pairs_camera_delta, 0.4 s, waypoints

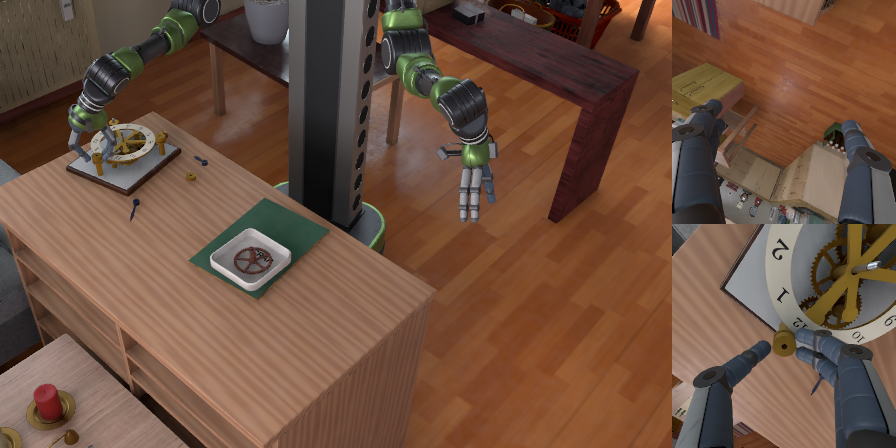R -613 -177 1935, -3 73 68, 94 -20 26, 27, tips 0 -23 145, 12 21 146, -12 20 146. L 303 -39 1585, 11 96 25, 47 -28 84, 126, tips 0 75 145, 12 -74 147, -12 -74 147. Base. Camera 2073, 4 -74 -67

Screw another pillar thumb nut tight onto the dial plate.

R: position x=-1 y=+0 z=+0 rotation rx=+0.6 ry=-19.7 rz=-17.1 grip=-8 thumb thumb_x=+0 thumb_y=+3 thumb_z=+0 index index_x=+0 index_y=-3 index_z=+0 middle middle_x=+0 middle_y=-4 middle_z=+0 | L: position x=+0 y=+0 z=+0 | base forward=+0 left=+0 turn_left=+0.0
